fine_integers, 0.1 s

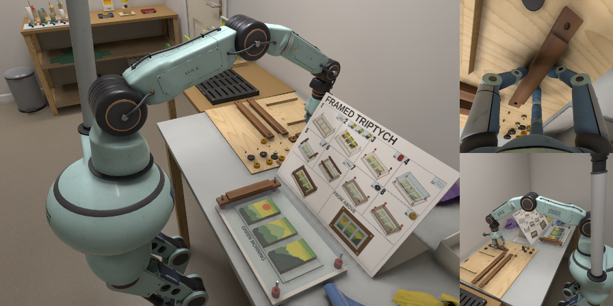R 648 54 826, 0 0 -100, -4 -100 0, 39, tips 0 -26 148, 24 15 147, -24 15 147. Base. Camera -69 -740 1478, 34 73 -59, 91 -42 -1
64790,5417,82591,-31379,673,-26,3860,0,-2600,14768,2372,1462,14745,-2384,1474,14748,0,0,0

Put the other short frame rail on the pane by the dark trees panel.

64787,5410,82566,-31380,674,-22,1986,0,-1300,14468,1472,762,14545,-1484,774,14548,-10,-2,0
